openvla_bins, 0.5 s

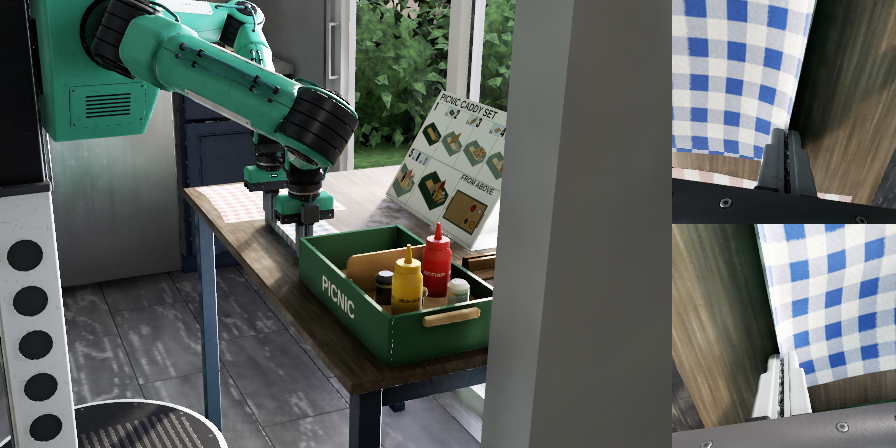R -64 57 1663, -1 94 34, 93 -12 36, 2. L -148 -14 1863, -2 94 33, -93 11 -36, 2. Base. Camera 630, 1 -94 -33

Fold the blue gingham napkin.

128 128 128 129 128 128 74 128 128 128 128 128 128 74 128 128 128
